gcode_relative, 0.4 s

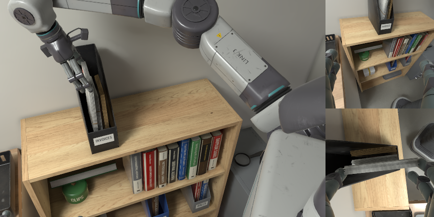R 604 -317 1339, -20 -32 -93, -65 75 -12, 104, tips 0 -62 145, 12 65 146, -12 54 147. L 447 63 1262, 32 -82 -47, -92 -38 3, 126, tips 0 75 145, 12 -74 147, -12 -74 147. Camera 113 239 1822, 30 -70 -65, -91 -40 1

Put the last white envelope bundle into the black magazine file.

T1 G91 G1 X10.6 Y-13.7 Z-48.9 A3.6 B2.1 C-0.1 S89.9
T1 M100 (thumb) 0.0 4.4 0.0
T1 M100 (index) 0.0 -4.7 0.3
T1 M100 (middle) 0.0 -1.7 0.1
T2 G91 G1 X0.2 Y-0.3 Z-0.1
